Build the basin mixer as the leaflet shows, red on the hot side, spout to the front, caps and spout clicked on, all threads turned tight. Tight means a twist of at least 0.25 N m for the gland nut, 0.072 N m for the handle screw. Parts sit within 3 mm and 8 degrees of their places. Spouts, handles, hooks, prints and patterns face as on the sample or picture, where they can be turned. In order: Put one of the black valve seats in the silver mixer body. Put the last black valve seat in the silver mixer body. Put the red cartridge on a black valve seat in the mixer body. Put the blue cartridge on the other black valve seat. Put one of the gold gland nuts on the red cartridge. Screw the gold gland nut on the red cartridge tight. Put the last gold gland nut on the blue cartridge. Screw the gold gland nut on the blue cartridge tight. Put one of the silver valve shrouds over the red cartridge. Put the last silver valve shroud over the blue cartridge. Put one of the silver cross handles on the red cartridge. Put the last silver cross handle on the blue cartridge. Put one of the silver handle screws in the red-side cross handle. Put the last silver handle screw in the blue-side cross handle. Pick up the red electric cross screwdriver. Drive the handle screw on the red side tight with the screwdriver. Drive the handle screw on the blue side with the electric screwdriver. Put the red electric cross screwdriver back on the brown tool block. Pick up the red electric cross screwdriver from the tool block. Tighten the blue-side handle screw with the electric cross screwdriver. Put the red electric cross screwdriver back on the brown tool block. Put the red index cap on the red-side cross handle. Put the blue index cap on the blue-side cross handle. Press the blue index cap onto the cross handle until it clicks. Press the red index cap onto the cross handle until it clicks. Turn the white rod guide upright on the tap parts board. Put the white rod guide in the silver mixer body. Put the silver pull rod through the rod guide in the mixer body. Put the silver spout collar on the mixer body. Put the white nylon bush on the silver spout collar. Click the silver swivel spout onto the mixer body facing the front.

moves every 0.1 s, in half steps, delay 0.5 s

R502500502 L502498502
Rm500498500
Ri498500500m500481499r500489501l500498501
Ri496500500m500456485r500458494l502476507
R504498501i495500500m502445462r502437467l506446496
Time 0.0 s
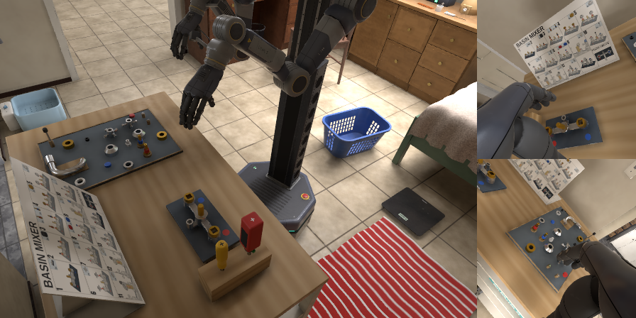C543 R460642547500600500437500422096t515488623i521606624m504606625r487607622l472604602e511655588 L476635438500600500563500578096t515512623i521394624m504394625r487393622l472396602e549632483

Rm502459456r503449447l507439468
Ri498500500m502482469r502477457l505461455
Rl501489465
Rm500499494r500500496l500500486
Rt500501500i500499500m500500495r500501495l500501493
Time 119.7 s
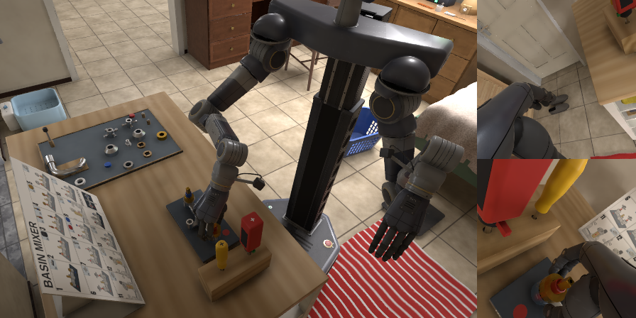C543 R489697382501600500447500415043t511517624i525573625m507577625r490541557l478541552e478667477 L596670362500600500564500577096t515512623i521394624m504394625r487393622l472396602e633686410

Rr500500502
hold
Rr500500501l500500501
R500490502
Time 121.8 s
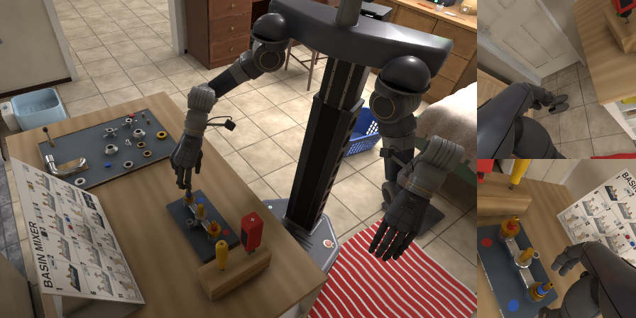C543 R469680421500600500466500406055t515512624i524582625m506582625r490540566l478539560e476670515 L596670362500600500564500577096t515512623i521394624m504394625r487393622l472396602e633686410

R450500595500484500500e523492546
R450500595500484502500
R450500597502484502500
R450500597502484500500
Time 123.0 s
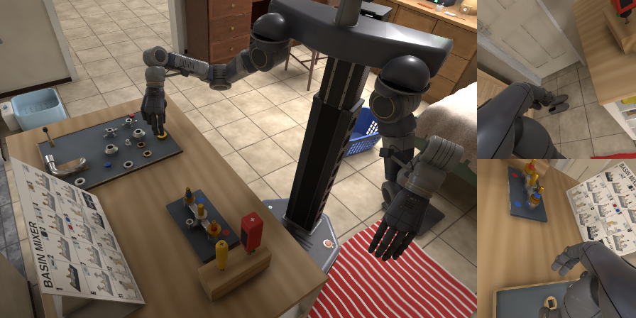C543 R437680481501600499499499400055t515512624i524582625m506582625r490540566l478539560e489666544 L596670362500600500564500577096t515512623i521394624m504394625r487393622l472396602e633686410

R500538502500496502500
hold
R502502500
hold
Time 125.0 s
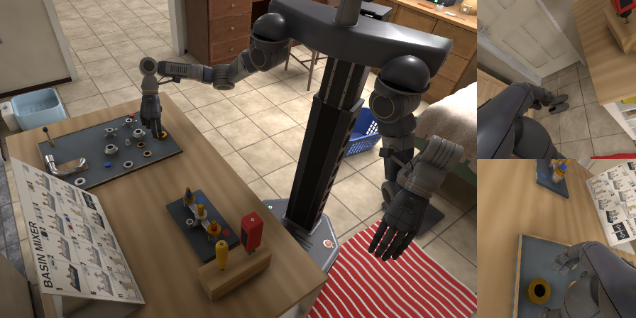C543 R430702499500600500511500401055t515512624i524582625m506582625r490540566l478539560e495669545 L596670362500600500564500577096t515512623i521394624m504394625r487393622l472396602e633686410

hold
R502498500t500505500i500496500m500496500
Rt500506500i500495500m500495500
Ri500495500m500495500
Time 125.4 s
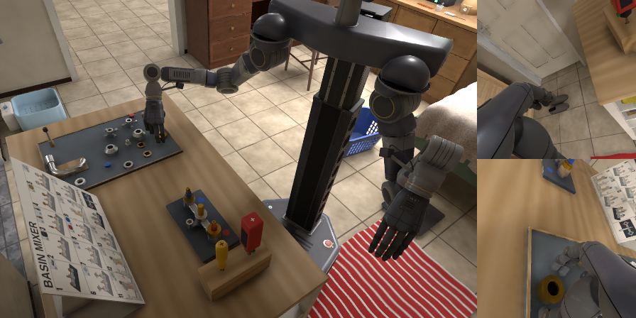C543 R431708499500600500511500401055t515512624i524582625m506582625r490540566l478539560e497671544 L596670362500600500564500577096t515512623i521394624m504394625r487393622l472396602e633686410

Rt500504500i500495500m500495500
Rt500503500i500495500m500495500
Rt500503500i500495500m500495500
Rt500504500i500495500m500495500
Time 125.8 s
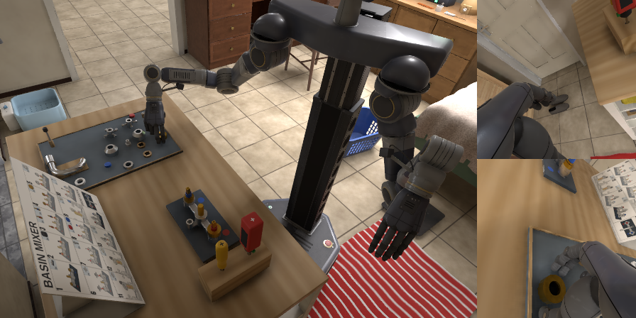C543 R431708499500600500511500401048t515515624i524579625m506579625r490540566l478539560e497671544 L596670362500600500564500577096t515512623i521394624m504394625r487393622l472396602e633686410

Ri500495500m500495500
Rt500499500i500498500m500495500
Rt501507499i500497499m500497499l500500499
Rt501516497i499494499m500495498r500500497l501500497
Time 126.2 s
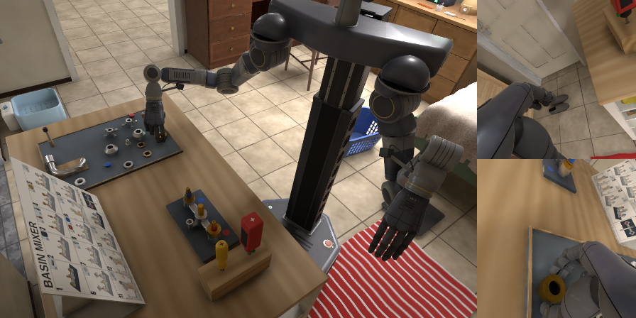C543 R431708499500600500511500401038t515519624i524573625m506573625r490540566l478539560e497671544 L596670362500600500564500577096t515512623i521394624m504394625r487393622l472396602e633686410

Rt502524494i499492498m500492496
Rt502522495i499491498r500500497l501501497
Rt502522495i499489497m500489496r500500497l501501497
Rt501521495
Rr500500497l500500498
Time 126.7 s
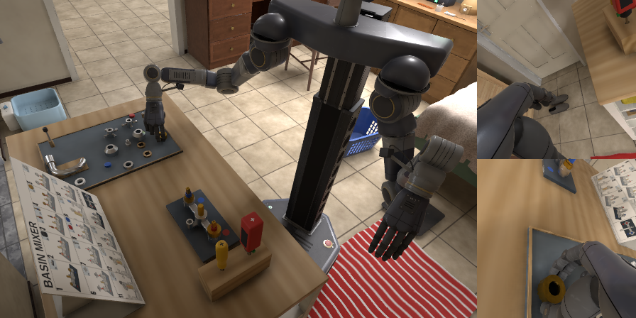C543 R431708499500600500511500401035t515520624i524569625m506569626r490540566l478539559e497671544 L596670362500600500564500577096t515512623i521394624m504394625r487393622l472396602e633686410

Rt501518496i498491498m499490497r500500497l500500498
R502496502t501515497i499493499m499492498l500500498
R502482500r500501498l500501498e495490507
R503466497r500501498e492486510
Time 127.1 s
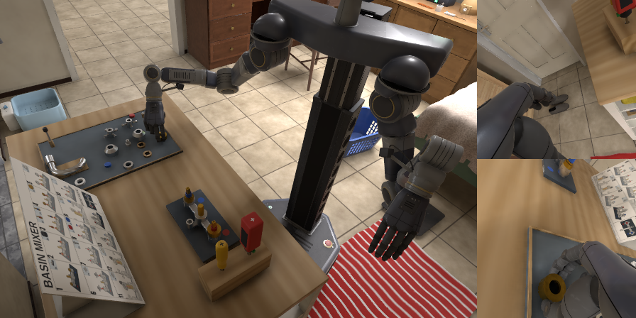C543 R431708499500600500511500401032t515522624i524569625m506570625r490540562l479540555e497671544 L596670362500600500564500577096t515512623i521394624m504394625r487393622l472396602e633686410

R511454483500496500500i499492498
R518448463500492500500
R527452439500490500500t502515497r499501499l500501499
R537462420500488500500t502518496i499491498m500491497
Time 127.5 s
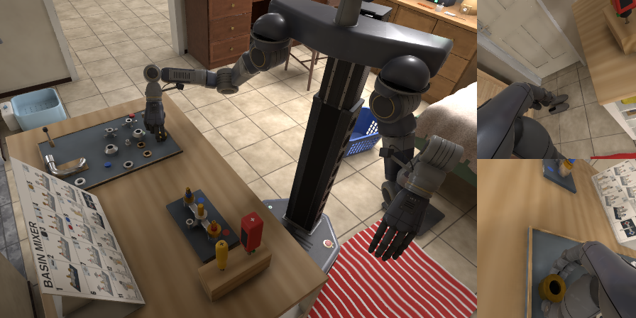C543 R432708499500600500511500401033t515522624i524570625m506570625r490540559l479540553e497671544 L596670362500600500564500577096t515512623i521394624m504394625r487393622l472396602e633686410

R542468406500486500500t502520495m500490497r500502499e477500479
R544470404500484500500t502522494i498489497m500489496e470496476
R544472406500484500500e467494471
R544472406498484498500e463494465
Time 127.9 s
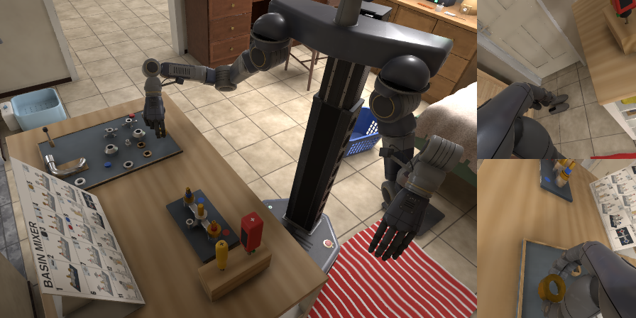C543 R434698493500600500515500401033t515522624i524569625m506570625r490541557l479541552e493669544 L596670362500600500564500577096t515512623i521394624m504394625r487393622l472396602e633686410

R542472404498484500500e458490460
R542472404498484500500e455486455
R544472406500484500500e454482449
R544472406500484500500e454480443
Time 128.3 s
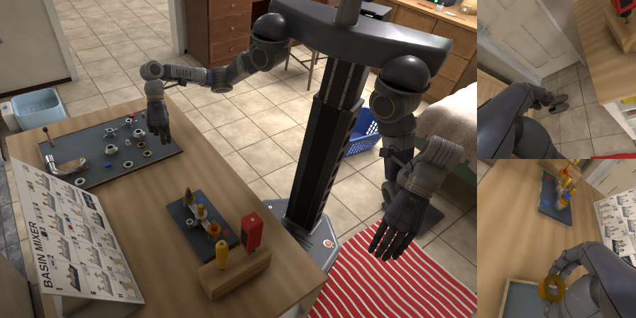C543 R442691473500600501525501403032t515522624i524569625m506569625r490543556l478542551e487668539 L596670362500600500564500577096t515512623i521394624m504394625r487393622l472396602e633686410

R542470404498484500500e457476436
R542472404498484500500e460474431
R542476406498484500500e463474426
R541480411500486500500e469476427
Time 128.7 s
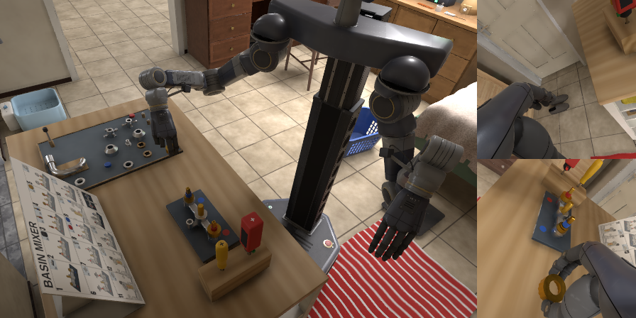C543 R450686454500600500536500407032t515522624i523569625m506569625r490543556l478542551e480666532 L596670362500600500564500577096t515512623i521394624m504394625r487393622l472396602e633686410

R537492420500490500500e481482433
R531504436498492500500e490490447
R520518461498494500500
R509526486
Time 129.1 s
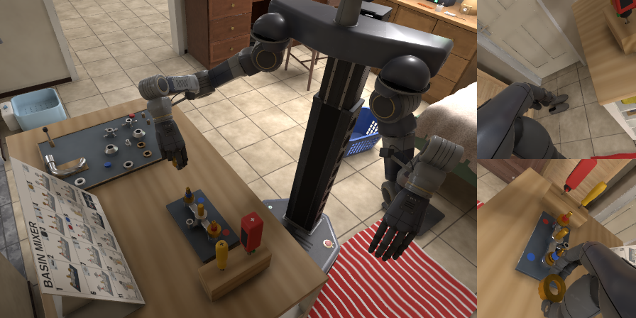C543 R459680433500600501547501412032t515522624i523569625m506569625r490543556l478542551e470661518 L596670362500600500564500577096t515512623i521394624m504394625r487393622l472396602e633686410

R503520497t501515497i499493499m500492498
hold
hold
Ri499492498
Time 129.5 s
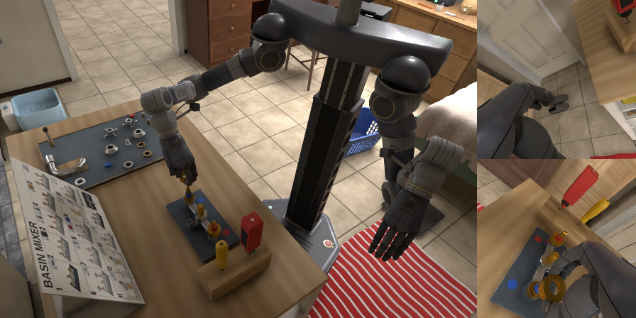C543 R468679414500600501555501417032t515522624i523569625m506569625r490543556l478542551e466657502 L596670361500600500564500577096t515512623i521394624m504394625r487393622l472396602e633686410

hold
hold
R501498504
hold
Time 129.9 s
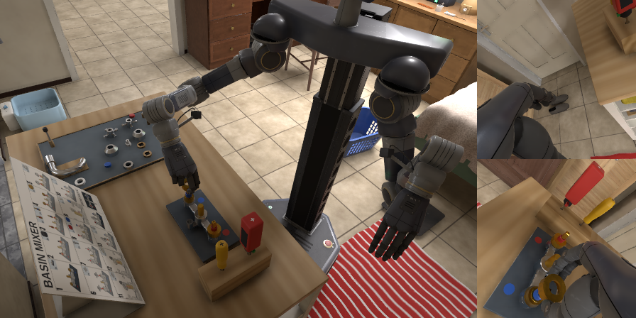C543 R468682413500600501556501417033t515522624i524570626m506570626r490543556l478542551e466658502 L596670362500600500564500577096t515512623i521394624m504394625r487393622l472396602e633686410

R501498504
hold
hold
hold
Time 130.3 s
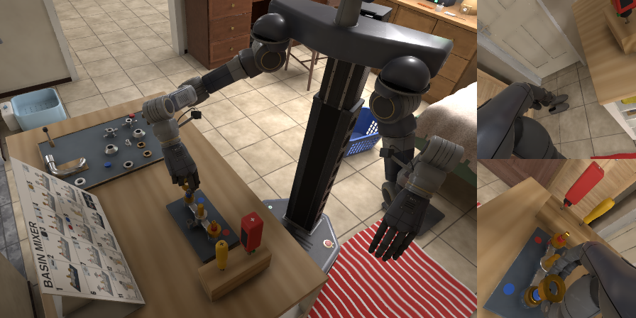C543 R468682413500600500556501417033t515522624i524569626m506569626r490543556l478542551e466659502 L596670362500600500564500577096t515512623i521394624m504394625r487393622l472396602e633686410

R500504500498500498500
R500508498
R500506498
R500504500
R500508502
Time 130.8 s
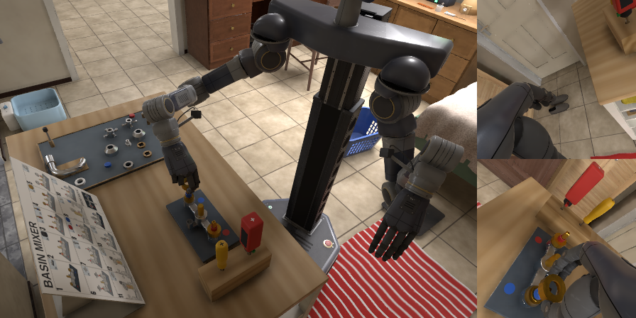C543 R468682413500600500556500417033t515522624i524569626m506569626r490543556l478542551e466659503 L596670362500600500564500577096t515512623i521394624m504394625r487393622l472396602e633686410

R502516502
R502524502
R500532502
R500534502
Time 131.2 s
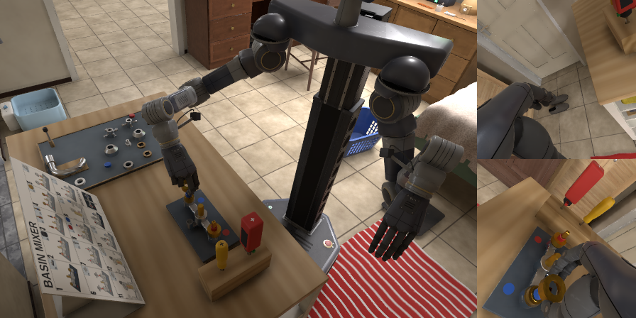C543 R468684413500600499556499417033t515522624i524569626m506569626r490543556l478542551e467660503 L596670362500600500564500577096t515512623i521394624m504394625r487393622l472396602e633686410

R500534502
R502528502
R502518502
R500510502
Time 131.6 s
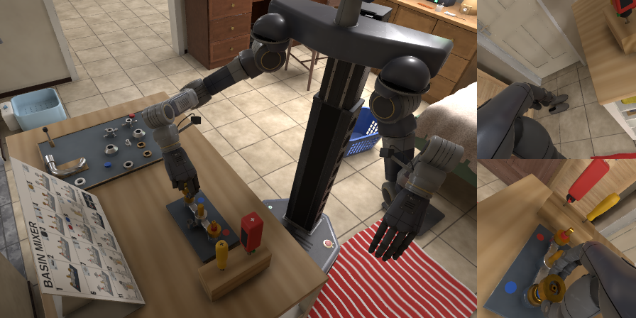C543 R468689413500600499556499417033t515522624i524569626m506569626r490543556l478542551e469662503 L596670362500600500564500577096t515512623i521394624m504394625r487393622l472396602e633686410

Rt501518496i499492498m500491497
Rt501516496i499493498m500492497
Rt501518496i499492498
R500500502500502500500t502521495i499491498m499490497
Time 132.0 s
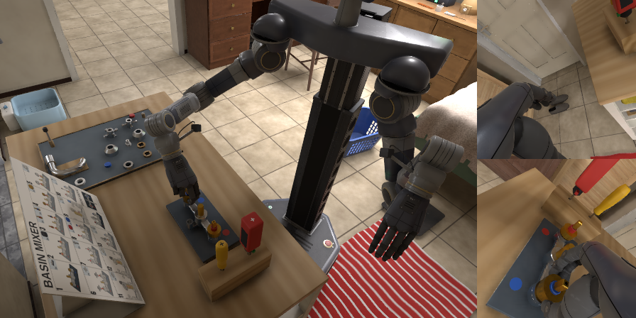C543 R468695412500600499556499417033t515522624i524569625m506570626r490543556l478542551e471665503 L596670362500600500564500577096t515512623i521394624m504394625r487393622l472396602e633686410

R500500502500520500500t502523494m499490496e503502514
R500500500500542500500
R500500502500568502500
R500500502502590500500
R500500500500602500500
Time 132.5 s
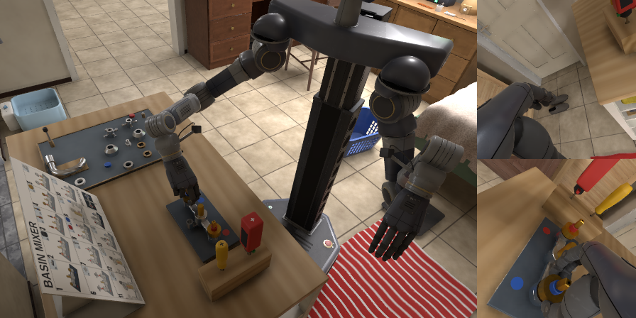C543 R468696413500600499555499417032t515521624i524569625m506569625r490543556l478542551e471665504 L596670362500600500564500577096t515512623i521394624m504394625r487393622l472396602e633686410

R502500500500606500500
R502500500500606500500
R502500500500606500500
R500500500500606500500e512510436
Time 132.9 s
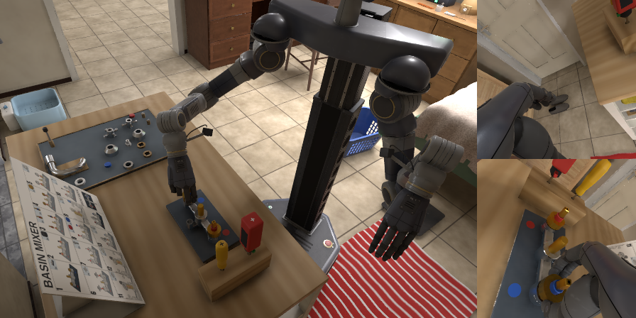C543 R468696413500600500520500402032t515522624i524569625m506569625r490543556l478542551e474668508 L596670362500600500564500577096t515512623i521394624m504394625r487393622l472396602e633686410

R500500500502602500500
R502498502502586502500
R502498502502564502500
R502500502500534500500
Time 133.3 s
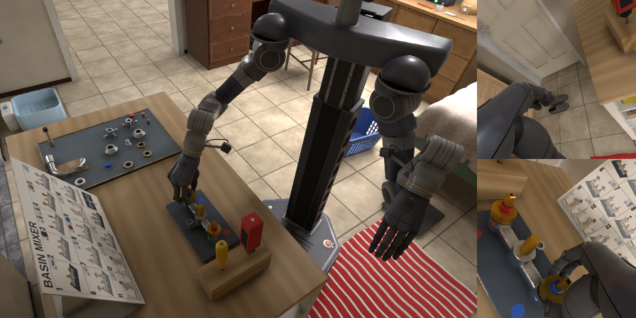C543 R468696413501600499437500422032t514522624i524569625m506569625r490543556l478542551e485678504 L596670362500600500564500577096t515512623i521394624m504394625r487393622l472396602e633686410

R502498502500512500500
hold
Rt504519496m500490497
Rt503516497i499493498m500492498
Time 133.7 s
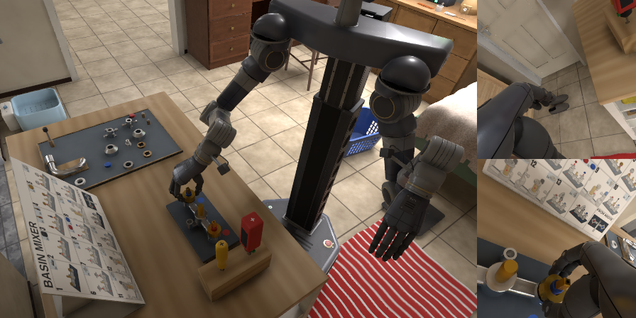C543 R468696413500600499405500470032t514522624i524569625m506570625r490543556l478542551e486678493 L596670361500600500564500577096t515512623i521394624m504394625r487393622l472396602e633686410

R502500500502498500500t501505499i500498499m500497499
R502500500502494500500t500499500i500501500m500501500
R502500502500478500500t500498500i500502500m500502500
R502500502500456498500t500497500i500503500m500503500e495502540
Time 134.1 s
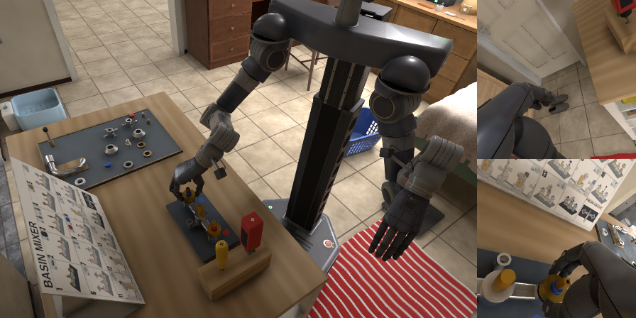C543 R468696413500600499402500480032t514522624i524569625m506570625r490543556l478542551e486678489 L596670362500600500564500577096t515512623i521394624m504394625r487393622l472396602e633686410

R500500502500428498500t500497500i500504500m500503500
R499498504500406500500m500503500e492500574
R499498504498394500500i500503500r500499502l500499501
R499498504498390500500t501500500r500497503l501497503
R500498502498390500500i500501500m501500500r500498506l500498505e462464541
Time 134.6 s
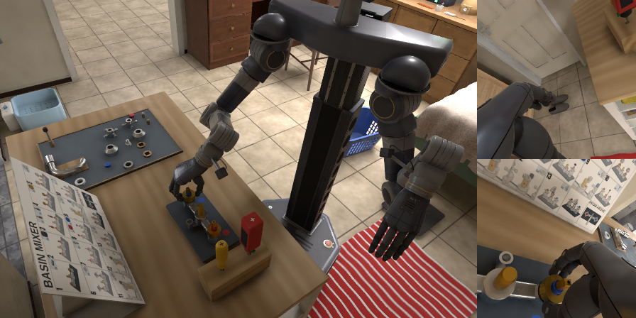C543 R468696412500600500405500468037t514520624i524571625m505572626r490543556l478542551e485678493 L596670361500600500564500577096t515512623i521394624m504394625r487393622l472396602e633686410

R500498502498390500500r500499504
R498498502500390498500t501501500r500500503l500500502
R498498502500390498500r500500502l500501503
R500498500498390498500r500500502
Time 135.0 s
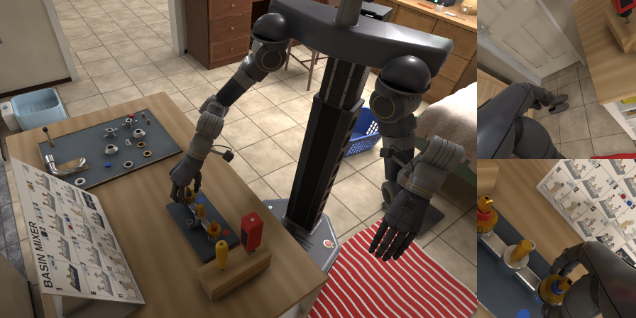C543 R468696413500600501440501420042t513517624i524574625m506575626r490542556l478541551e484678505 L596670362500600500564500577096t515512623i521394624m504394625r487393622l472396602e633686410

R500498500498390498500r500500502
R500498502500390500500r500500502l501500501
R502496502498394500500r500500502l501499502
R502496500498410500500l500499501e486446419
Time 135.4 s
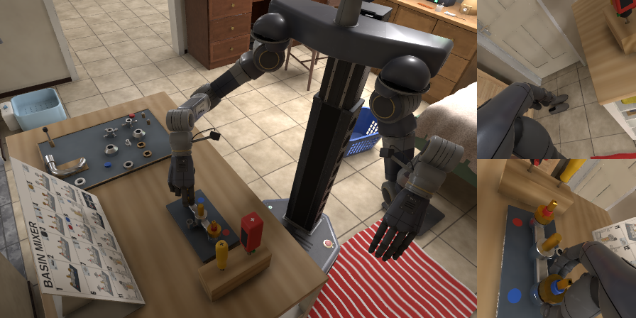C543 R468696413500600501528501404042t514518624i524575625m506575626r490540562l478539556e472666507 L596670362500600500564500577096t515512623i521394624m504394625r487393622l472396602e633686410

R500498502500432500500t500504500i500496500m500495500l500499501
R500498502500458500500t500505500i500495500m500494500
R500500502500478500500i500495500m500494500
Rt500499500i500495500m500494500
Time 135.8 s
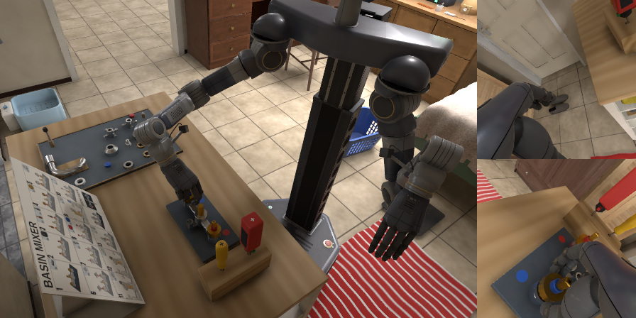C543 R468696413500600500584500446042t515518624i524575625m507575626r490540564l478540558e466658495 L596670362500600500564500577096t515512623i521394624m504394625r487393622l472396602e633686410

Rt500503500i500498500m500498499
Rt501512498i499495499m500495498r500500498l500501498
R498500502500504502500t502521495i499492498m499492496r500500497l501500497
R500500502500518500500t502522494i499490497m499490496l501501497
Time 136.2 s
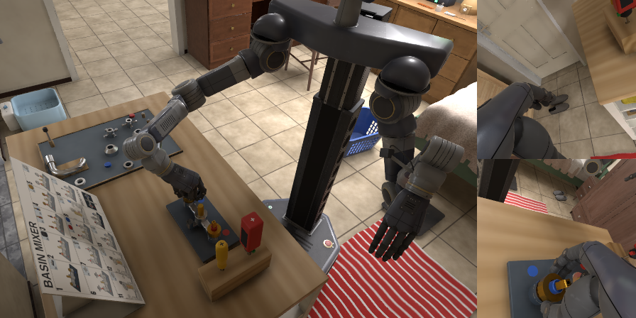C543 R468696412501600500600499498035t515521624i524572625m506571626r490540566l478539560e465649480 L596670361500600500564500577096t515512623i521394624m504394625r487393622l472396602e633686410

R501500504500536500500t502522494i499488497m500488496r500500497l501501497
R501500504500562500500r500500497
R501500504500582500500l500500498e505540579
R501500504500594500500r500500497l500500498
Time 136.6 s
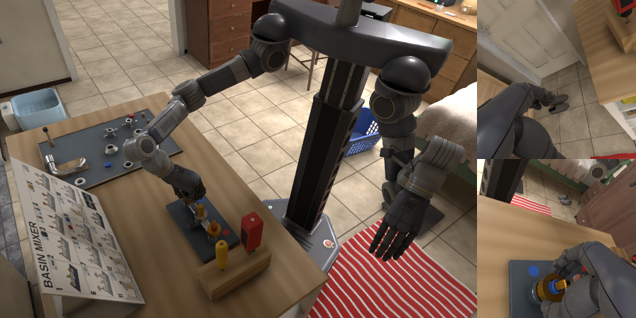C543 R468696412500600500600500499033t515523624i524571625m506569625r490540564l479539558e465649480 L596670362500600500564500577096t515512623i521394624m504394625r487393622l472396602e633686410

R503500503500598500500
R502500502500600500500t505522494r499501497l500501498
R502500502500602500500e536546562
R502500502500602500500
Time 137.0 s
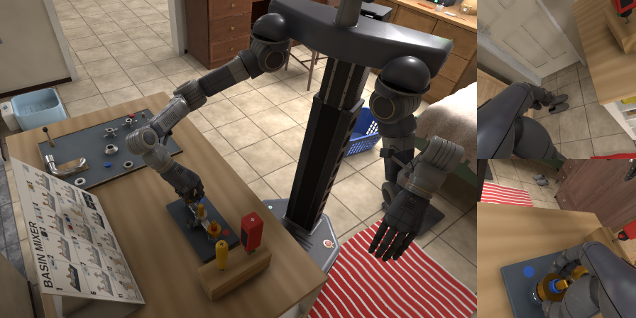C543 R468696412500600500594500465031t514523624i525570625m507569625r491540561l479540555e465653487 L596670361500600500564500577096t515512623i521394624m504394625r487393622l472396602e633686410

R504500501500600500500r500501499l500501498
R504500501500600500500
R504500501500600500500
R504500499500600502500t505522494i498489498m499489497r500502499
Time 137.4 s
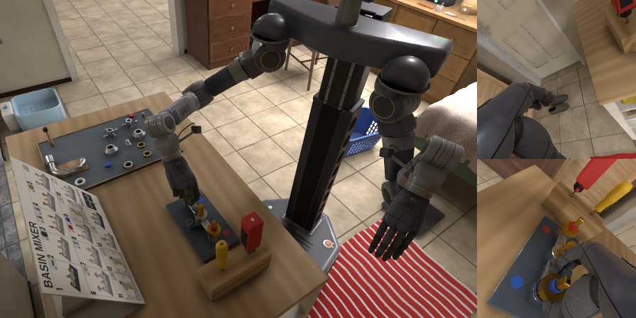C543 R467696413500600501538500407031t514523624i525570625m507569625r490541557l478541553e472666507 L596670362500600500564500577096t515512623i521394624m504394625r487393622l472396602e633686410

R506500499500600502500e521520446
R504500499500598500500
R503500497500594500500
R503500497500578502500
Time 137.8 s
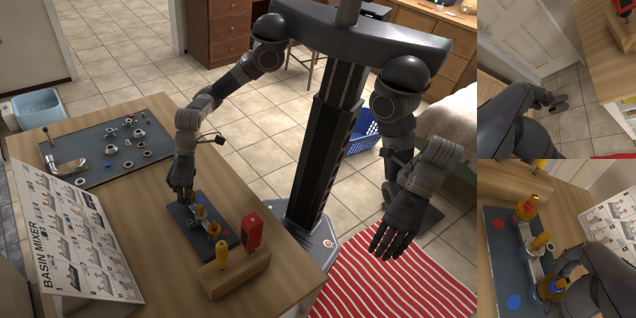C543 R467696413501600500465500406031t514523624i525570625m507569625r490542556l478542551e480674510 L596670362500600500564500577096t515512623i521394624m504394625r487393622l472396602e633686410

R503500497500558502500e498490445
R503500497500532500500
R503500497502512500500
Rt507523494i498490497
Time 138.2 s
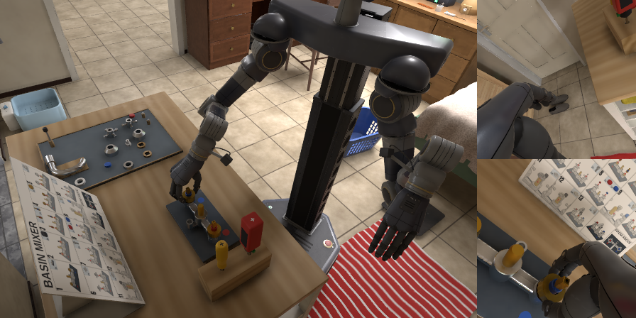C543 R467696413501600499411501454031t514522624i524569625m506568625r490543556l478542551e484678497 L596670362500600500564500577096t515512623i521394624m504394625r487393622l472396602e633686410

hold
R503500497500498500500t506517496i499492498m500492497
Rt501506499i500497500m500497499
R503500497500494500500t499499500i501501500m500501500
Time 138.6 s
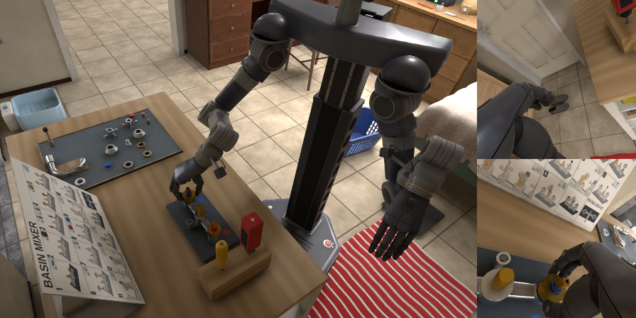C543 R468696413500600499402500480031t513522624i524569625m506568626r490543556l478542551e484677490 L596670362500600500564500577096t515512623i521394624m504394625r487393622l472396602e633686410

R503500497500476500500t500498500i500502500m500502500
R504500499500454500500t500497500i500503500m500503500
R502500502500426500500t501496500i500505500m500504500
R501500504500406500500t501494500i500506500m500508500r500498504l500498504e490498574
